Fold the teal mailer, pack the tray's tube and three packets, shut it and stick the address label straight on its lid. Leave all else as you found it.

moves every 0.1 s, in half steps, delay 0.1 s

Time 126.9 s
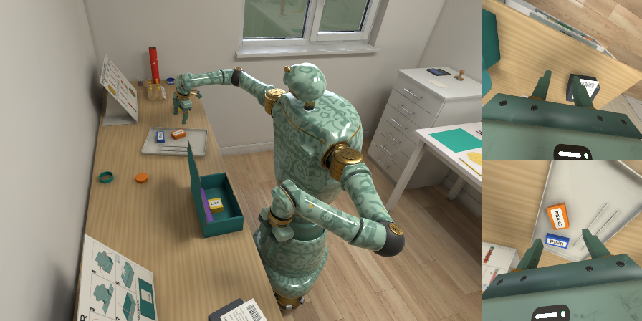C539 R431714602481598506561516423076e506665631 L531699392484599493542500409040e606665379

R498500502500500502500
R500500498500500502500
hold
hold
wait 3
R496532501497500490497
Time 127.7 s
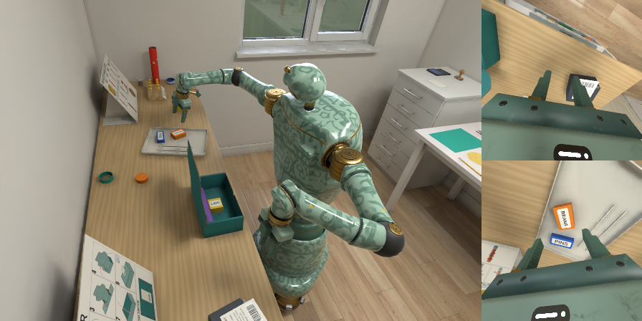C539 R431714603480598506561517423076e506665631 L531699392484599493542500409040e606665379

R492564501493500479500
R488580504492500475500
R490580503493500477497
R496578503496500484500
R498574500497500492497
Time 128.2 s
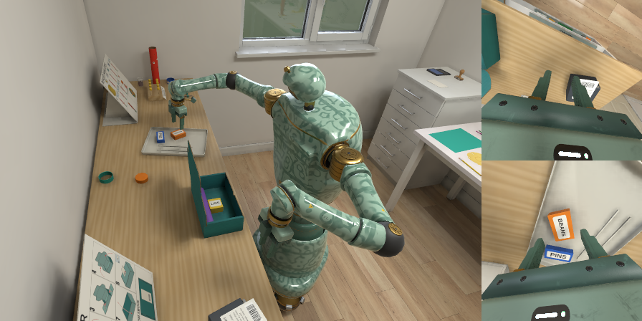C539 R429729604496600501563503422070e499669626 L530699392484599493542500409040e606665379

R498558500
R500542500500500500497e495504495
R500520502
R500504500500500500497
hold
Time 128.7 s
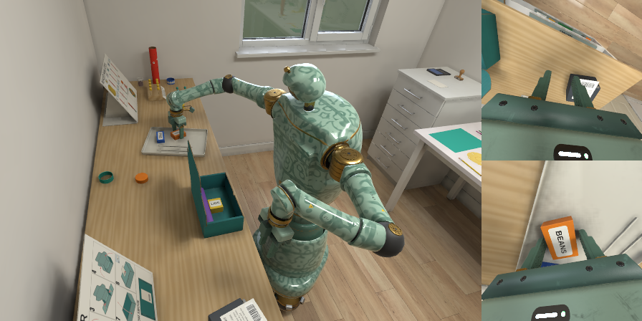C539 R428743604500600500563500422064e496672623 L530699392484599493542500409040e606665379

R502500500500500500497
hold
R500498502500500500497
hold
R500498500500500502497
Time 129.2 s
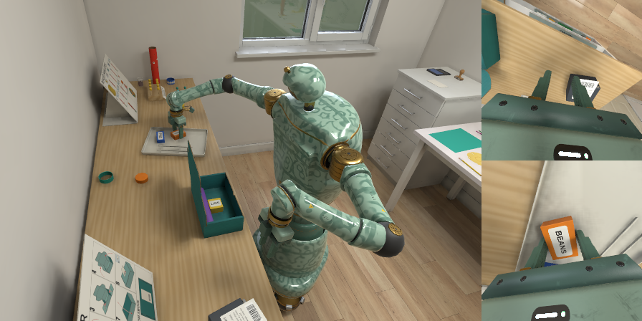C539 R428743604500600500563500422055e496672623 L530699392484599493542500409040e606665379

hold
R502500500500500500497
hold
R502500500500500500497
hold
hold
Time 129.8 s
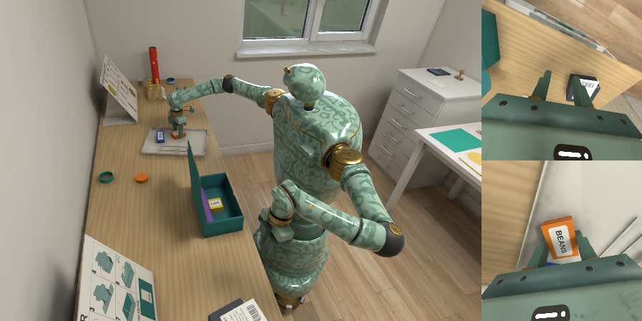C539 R428743604500600500563500422049e496672623 L531699392484599493542500409040e606665379

hold
R502472500500500502500
R504438499503502506500
R511400494507502519500
R521382481508502529500
R539404446505506523500
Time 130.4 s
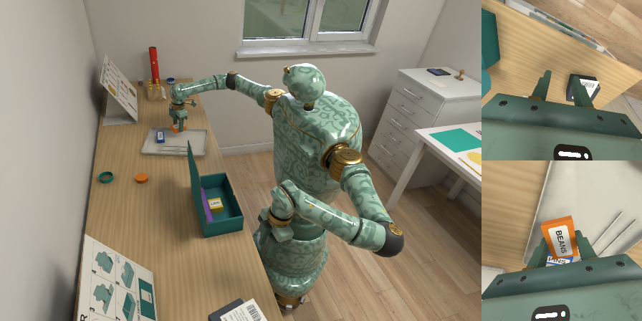C539 R430729603491600503562508422049e500668627 L530699392484599493542500409040e606665379

R553440409502510512500
R560472384500512500500
R565488375497514494500
R566494373495516491500
R566496373495516491500
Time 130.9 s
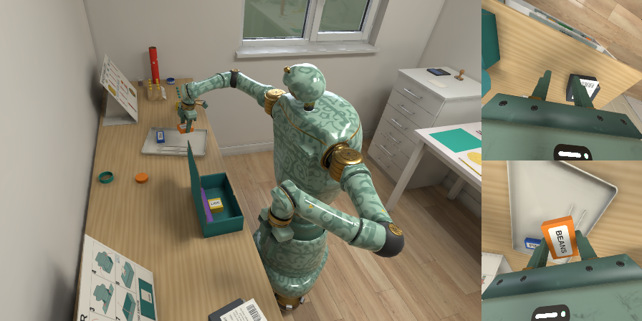C539 R444717577485599506553513416049e502666628 L530699392485599493542500409040e606665379

R566496373495514491500e444494446
R566498373495514491500e440490436
R566496373495514491500
R566496371495514491500
R566496371495514491500
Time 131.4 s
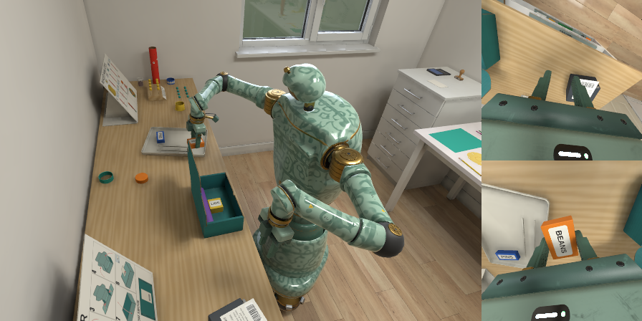C539 R460716545492600503542506409049e487665614 L530699392485599493542500409040e606665379

R568498373495514491500
R564496371495514493500
R562498370497512494500
R558500368497508494500
R555504367
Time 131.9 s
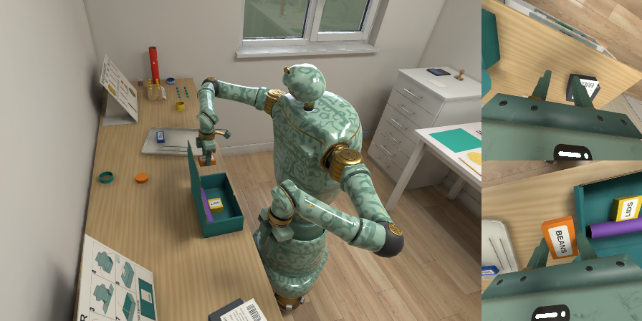C539 R476715512498600502531502405049e474661586 L530699392484599493542500409040e606665379

R549504365498502498500
R547506364498502498500e504504362
R545506362e517510364
R545506362e531510364
R546506362e543510366
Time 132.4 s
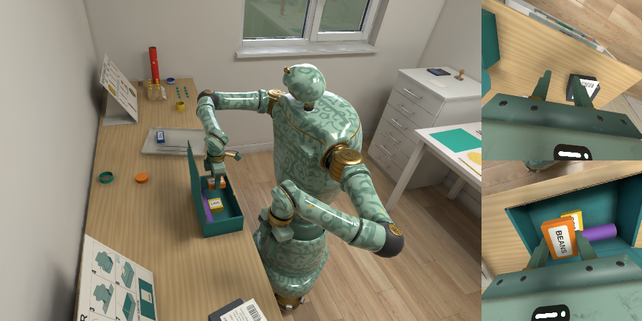C539 R487717477500600501529501404049e473660551 L530699392485599493542500409040e606665379

R544506372
R529506419
R511502468
hold
hold
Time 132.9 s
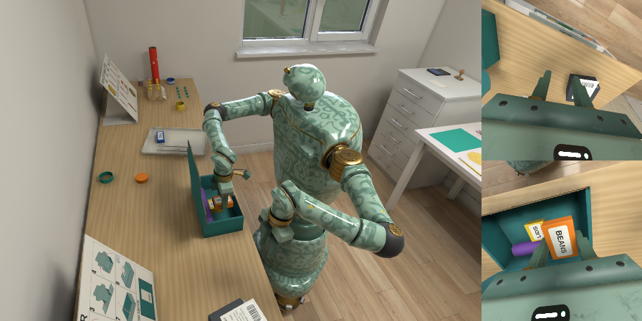C539 R494718456500600501529501404049e482661527 L530699392484599493542500409040e606665379

R502528498498500500500
R502556498
R500570500
R500568500
R500568500
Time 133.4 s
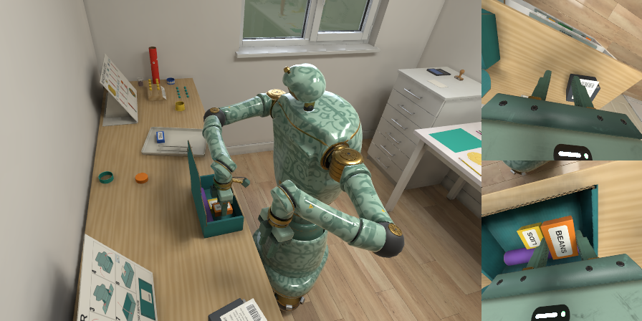C539 R494729456500600500529500404049e482667527 L530699392484599493542500409040e606665379

R498564500
R496548501
R496530499500500500510
R496514499
hold
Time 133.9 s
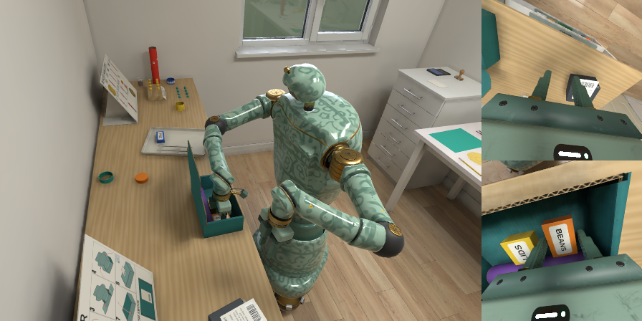C539 R493742456500600500529500404059e483677526 L531699392484599493542500409040e606665379

R500500502
hold
hold
hold
R500470500
R502440502
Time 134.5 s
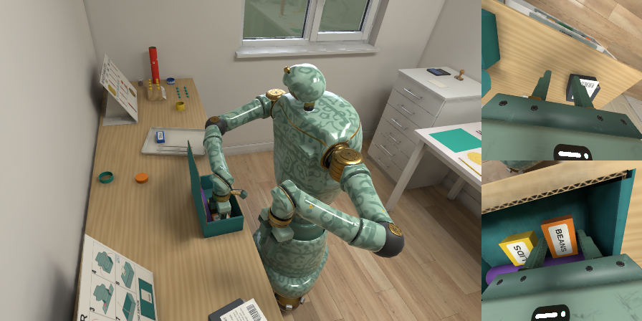C539 R493743456500600500529500404059e483677526 L531699392484599493542500409040e606665379

R503406504
R504390514
R491406550
R477438590e460462587
R465466618e456482614
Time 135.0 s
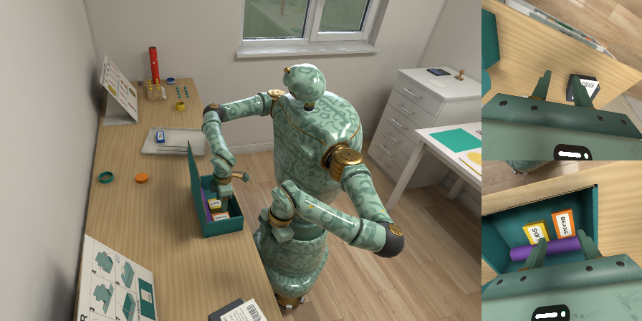C539 R493721460500600500529500404059e480663531 L531699391484599493542500409040e606665379

R460484627e463492623
R460492629e473498631
R459494631502498500500
R454494630502494500500
R450494627504488501500
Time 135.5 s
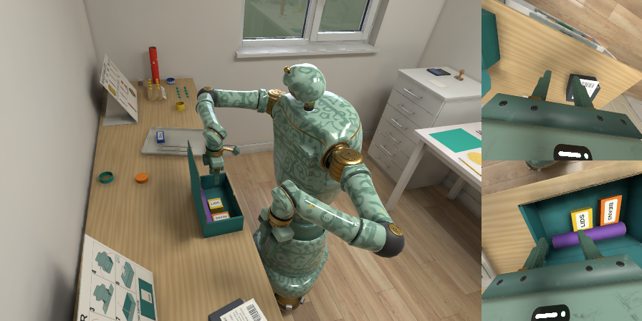C539 R483716491500600499530499404059e472660563 L531699391484599493542500409040e606665379

R443496624504480501500
R435498619507470503500
R424500616508460503500
R419500611509454505503e531524584
R415500607509448505500
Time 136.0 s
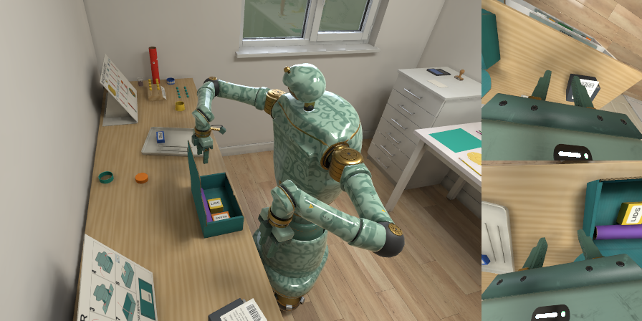C539 R468715522498600502549503413059e476662593 L531699392484599493542500409040e606665379

R413500608509446505500
R413500608509446505500
R413500608509446507500
R412502606509446507500
R414502606509444507500
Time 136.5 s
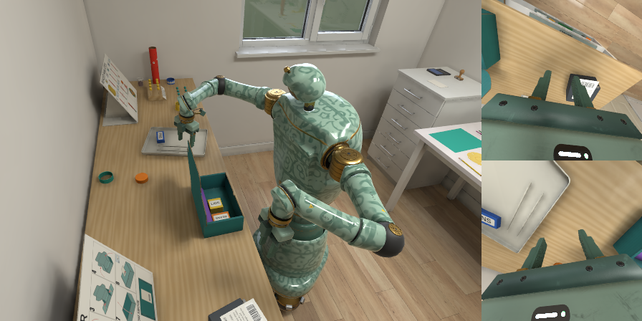C539 R446715550492600505583509446062e484668609 L530699392484599493542500409040e606665379

R415500607509444507500
R413500608509446507503
R413500608509446507500
R413502608509446507500
R414500606509446507500
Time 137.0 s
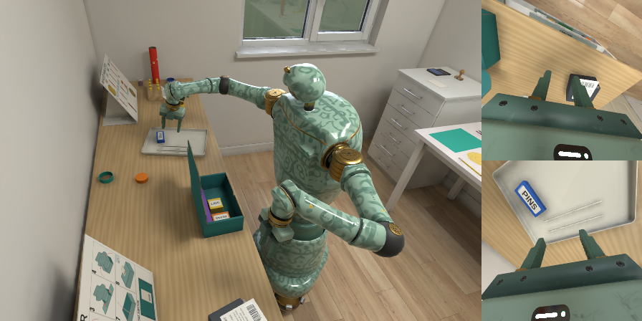C539 R423715577485599506598515492065e489670616 L531699392484599493542500409040e606665379

R419500599507448505500
R449502566505466505500
hold
R499500506
hold
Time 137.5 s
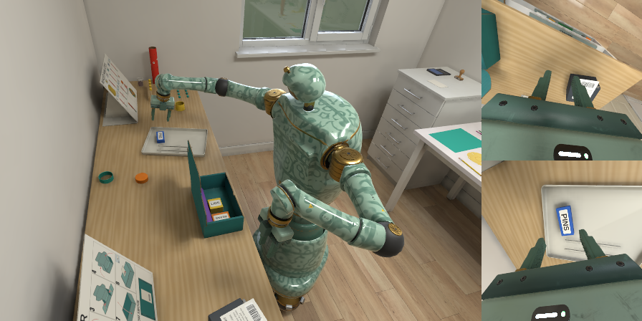C539 R408715596480598503595519526065e488672614 L530699392484599493542500409040e606665379

R498506500502500498497
R496532501498502488500
R492560501495502479497
R490578501494504475500
R490580499495504477497
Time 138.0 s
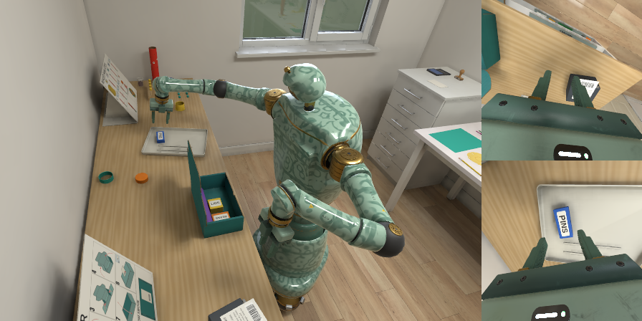C539 R407721596487599502596512525059e484674609 L531699392484599493542500409040e606665379

R496580501498502484500
R498576500499502492497
R500560502
R500542500500500500497
R500520500
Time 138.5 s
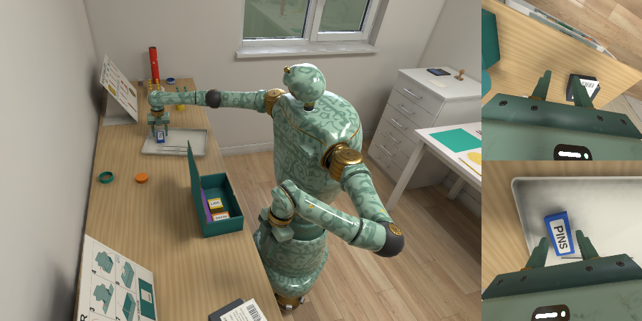C539 R406741596500600499597500523053e478679594 L530699392484599493542500409040e606665379

R500506500500500502497
hold
R500498502500500500497
R500498500
R500498498500500500497
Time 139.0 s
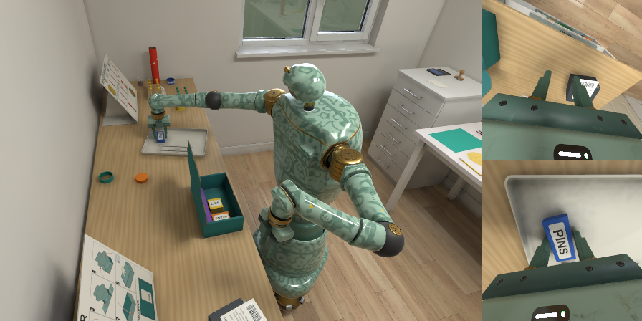C539 R406744596500600500597500523044e478681593 L531699392484599493542500409040e606665379

hold
R502500502500500500497
hold
R500500500500500500497
R500500500
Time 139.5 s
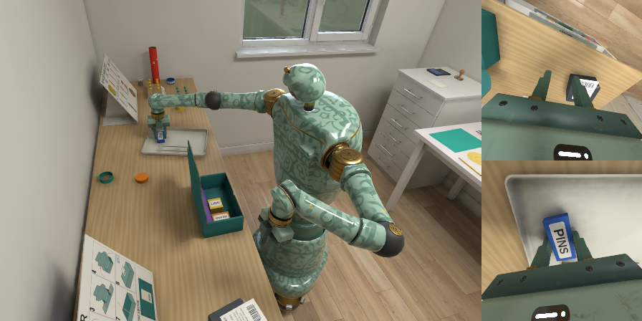C539 R406744596500600500597500523040e478681593 L531699392484599493542500409040e606665379

hold
hold
R502472500500500502500
R504442499503500506500
R510416499504502516500e532472582
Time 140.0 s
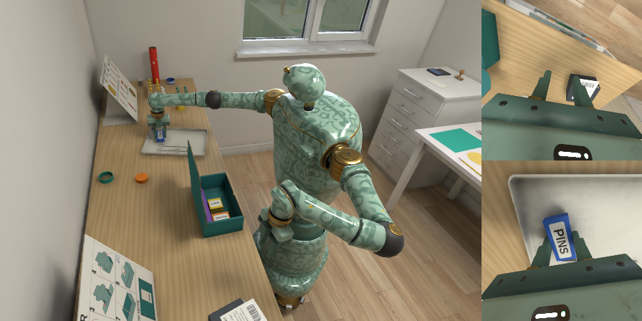C539 R406740596499600500597501523039e478680594 L530699392485599493542500409040e606665379

R516408496503504524500
R530410482503510524500
R551430450501526518500
R573454419497540508500
R587476402494550501500
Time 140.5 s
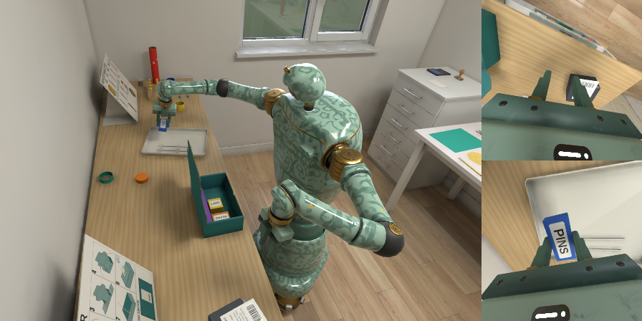C539 R414720589482598505598517511039e488673614 L531699392484599493542500409040e606665379

R592488396493554495500
R594496393491556493500
R591496392491556493500
R591496392491556493500
R591496392491556493500
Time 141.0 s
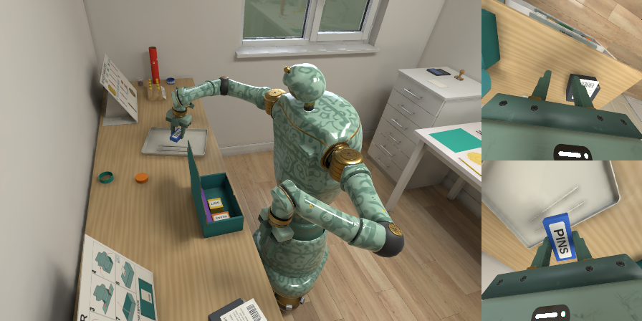C539 R437717562487599507592514463039e489671615 L530699392485599493542500409040e606665379

R591496392491556493500
R593496391491554493500
R593496391491554491500
R593494391491556491500
R591494392491556493500
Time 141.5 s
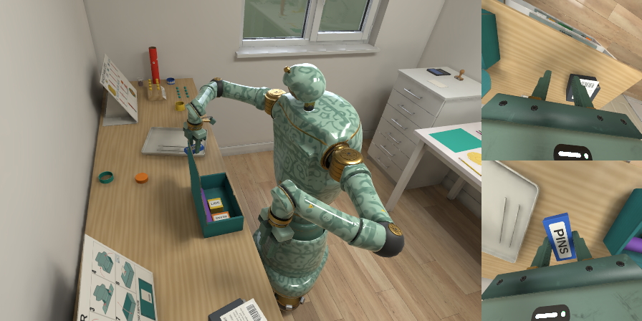C539 R461717534495600504564506423039e481668603 L531699392484599493542500409040e606665379

R589496390491552495500
R582500385493544495500
R571506378495532495500
R558512370495518497500
R543514380
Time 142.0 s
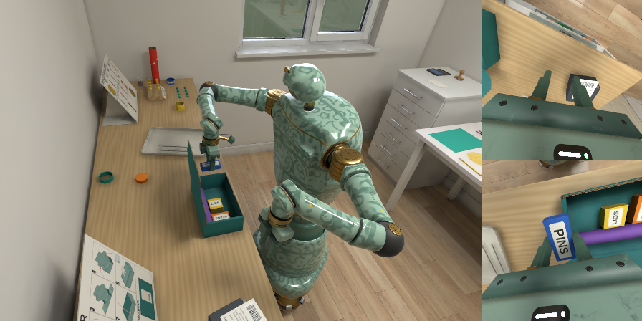C539 R481717505500600501531501405039e472663579 L531699392484599493542500409040e606665379

R526508428
hold
hold
R500498498
R499508496
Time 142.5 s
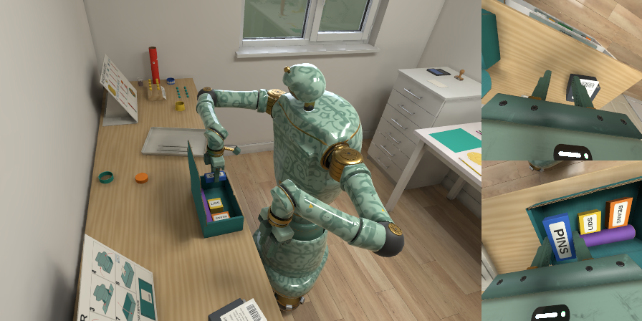C539 R485719493500600500529500404039e472663563 L530699392484599493542500409040e606665379

R500534498
R500558500
R500568500
R500568500e504556499
R500568500
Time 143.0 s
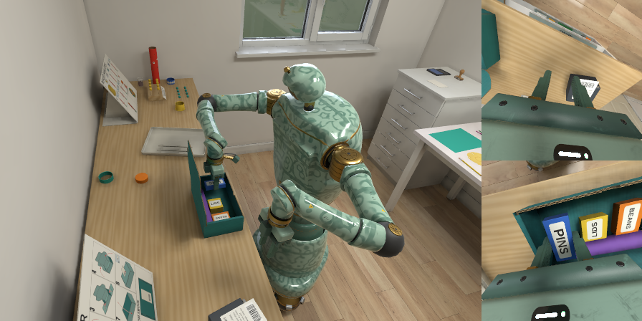C539 R485731492500600500529500404039e472670563 L530699392484599493542500409040e606665379

R498562500
R496546499
R496528499500500500510
R498512500
hold
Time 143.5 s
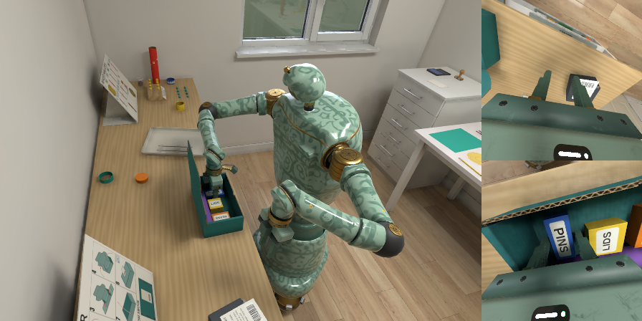C539 R484743492500600500529500404049e473680562 L530699392484599493542500409040e606665379

hold
hold
hold
R500478500 L484512541495498509503
R500454500 L465526582492498515505
R502434502 L457532603491498520500
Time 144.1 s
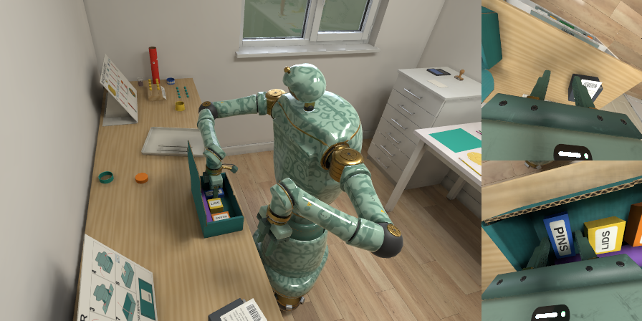C539 R484741492500600500529500404049e473679562 L528701397481598491543500410045e605665379

R505424503 L457532603491496520500
R506410501 L458530603491496520500
R506404501500496502506 L458532603491498520505
R506408497503474510500e502440486 L456532601491498520500
R505418493509448517508e504448473 L459528595491496520500
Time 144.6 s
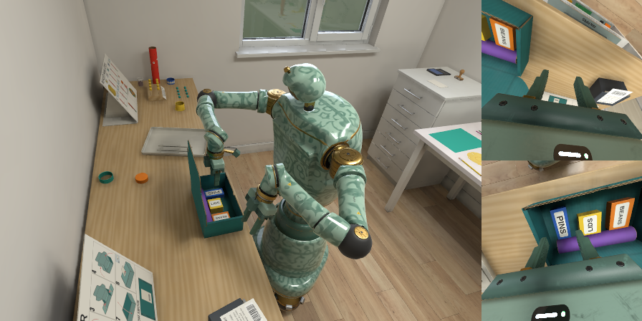C539 R485719492499600500532500405055e472664563 L517710423465592482546499411050e586670380

R507424491511434523500e507450467 L474516560494498513500
R507424491511432523505 L491506524
R508424489509432523500
R506426489509434523506
R504426489509434523500e510462486
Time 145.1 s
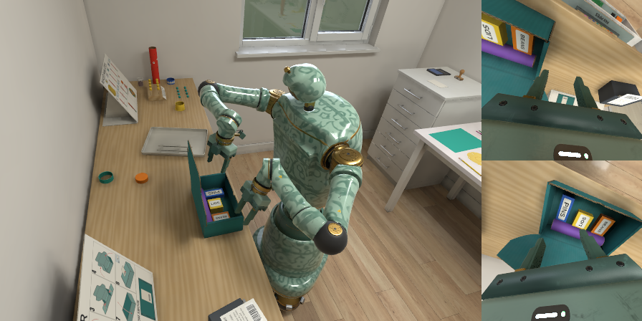C539 R487699489478598501578518439073e473651556 L512713433459588478547500412050e572672384

R504424489511434523506e510470484
R507424491511434523500
R507424491510434525506
R505426491509434523500
R504426489509434523506
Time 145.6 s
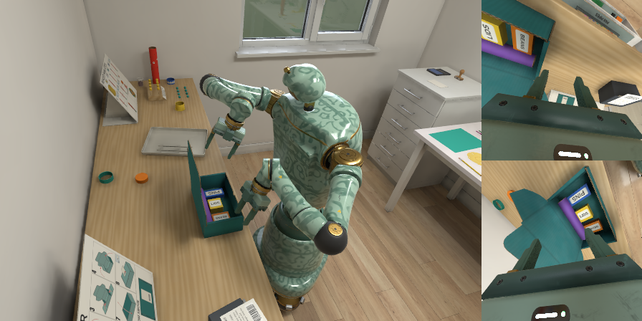C539 R487679486460591491592539495084e476643554 L512713433459588478547500412050e572673384

R506426489509434523500e508472513
R507430491509438523500e508472513
R505454495506460515500e503486510 L502498502
R500482498
R498498498500498500500
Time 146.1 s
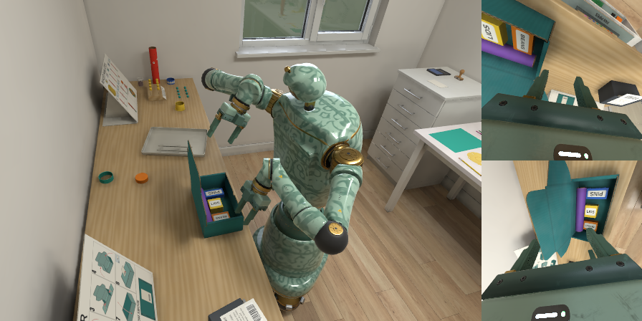C539 R489664484454585476575552540090e477637556 L513713434459588478547500412050e572672384

hold
hold
B495504496
B487510489
B478518481
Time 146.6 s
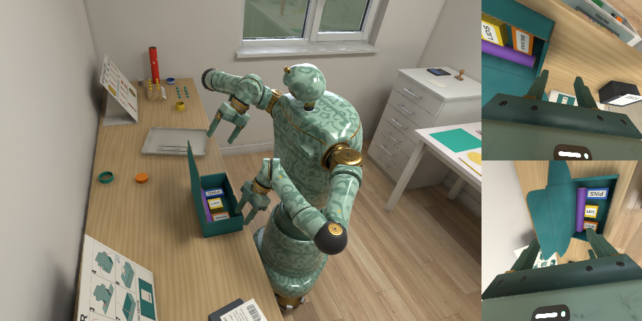C539 R489664485454586476576552539090e478637556 L513713434459588478546500411050e572672384

B471524476
B465529471
B462531468
B461532466
B462531468
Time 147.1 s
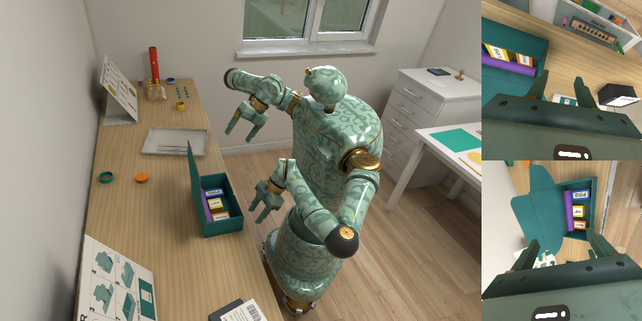C539 R507664489452585481579552532090e501637561 L526713437457588483537500407050e579672382

B466528471
B473522477
B481516484
B490508491
hold
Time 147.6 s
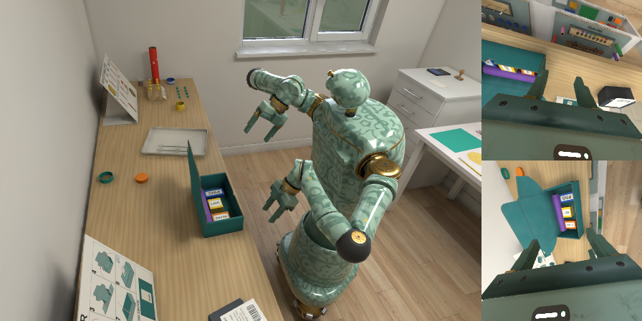C539 R523664492450585485582552525090e525637565 L537713438455588486529500404050e586672378

hold
hold
hold
hold
hold
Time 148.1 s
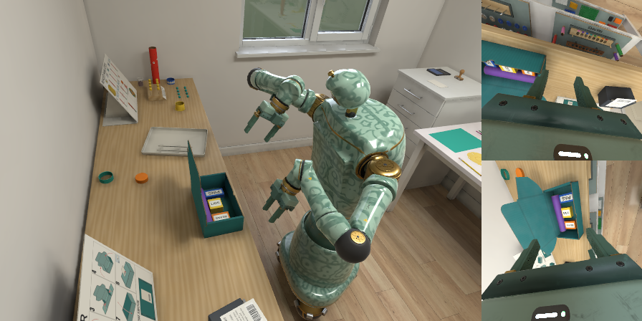C539 R523664492450585485582552525090e526637565 L537713438455588486529500404050e586672378

R494500499 L496500503
R463498493 L477500509
R425498487 L454502517
R403502484e483554482 L441504523
R400502482e484558474 L439504523
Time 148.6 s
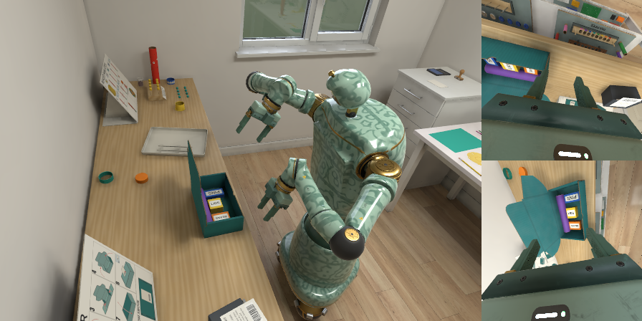C539 R513664491451586485582552525090e525641564 L530713440455588486529500404050e582673381

R404498482e487556468 L441500523
R404498482e493540465 L442502521
R402500480e497528464 L444514516
R402500482e498528458 L449526511
R404502482 L460542502
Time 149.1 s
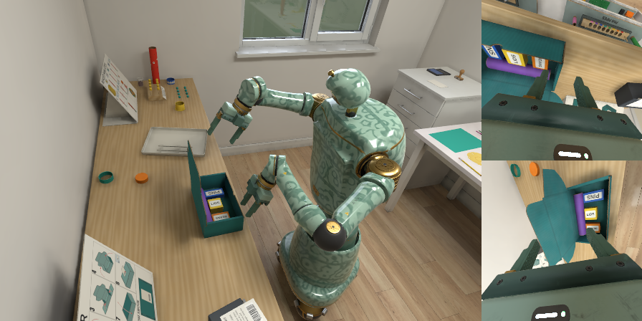C539 R487664486451586485582551525090e522653556 L515716445456589486529500404050e573676389

R406510481498500500497 L469550494500500502493
R420534481 L476550491
R437556483500500502475 L481544493500500502493
R454560487 L483536494
R468550490499498504477 L485530496500500500491
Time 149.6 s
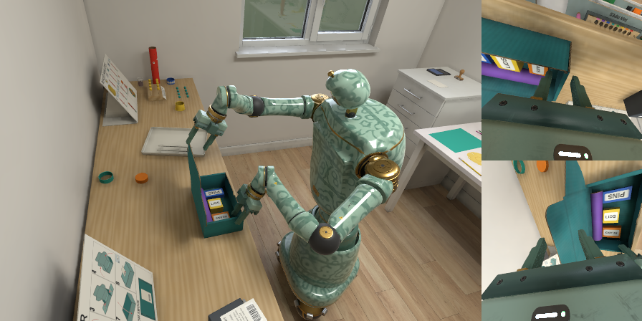C539 R466673482452587486583550525062e523660545 L507728444455588486529500404036e572685392

R493530495 L494516499
R512514502498500502478 L500504500500500500491
R523504507
R524506509500500500491 L500498500500500502489
R515506504500500500492 L500500500
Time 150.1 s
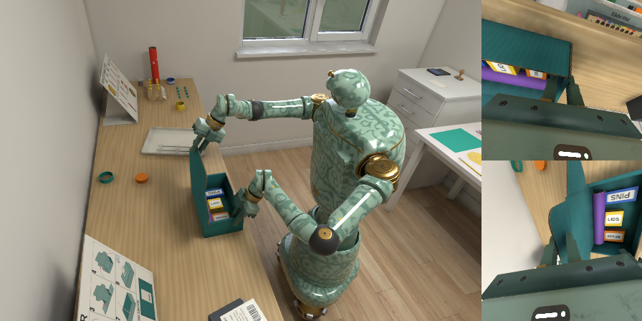C539 R467679482450586485582552525012e522666546 L506731444455588486529500404009e572687393

R504504501500500500495
R500502500500500500495
R498500500499502504500
R500506500492502527500
R502514502483502551500
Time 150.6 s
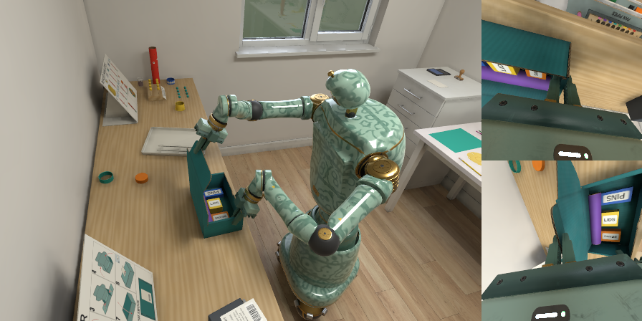C539 R468680482449585485581553525005e522667547 L506731444455588486530500404009e572687393

R509518505479500564490
R509520505479500566500
R509520505479502566500
R509520505479502564500
R508522503479502564500
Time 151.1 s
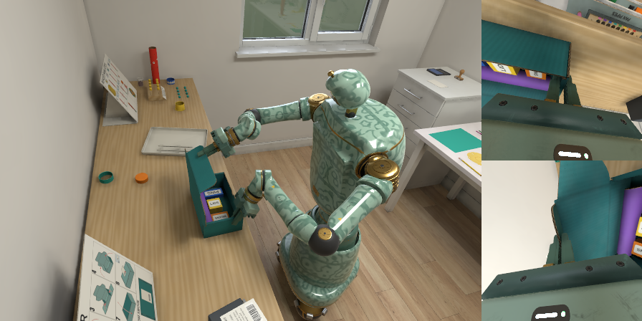C539 R470685483413541473540591512002e523685563 L506731444455588486530500404009e572687393

R505522503481502563500
R502522502481502565500
R502520502484502555500e519538507
R500504502498502512500e504506499
R498484502513502462500
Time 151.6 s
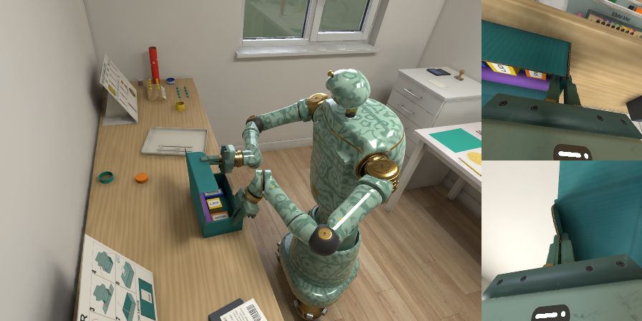C539 R471690483405489471489599496002e529699571 L506731444455588486529500404009e572687393

R496474501519502437500e478456477
R496474499520500432500e476448463
R492474497520500432500e477442453
R493476497519500437500e480440448 L502500500500500498500
R498484498511500462500
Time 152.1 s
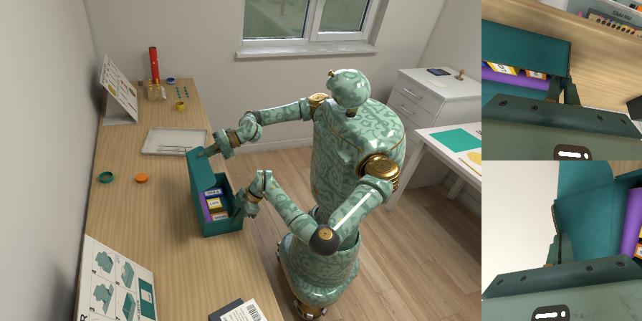C539 R470684483416548475546588514002e524688563 L506731444454588486529500404009e573687393

R500494500502498488500
hold
hold
R502500500498500500528 L500500500500500498521
hold
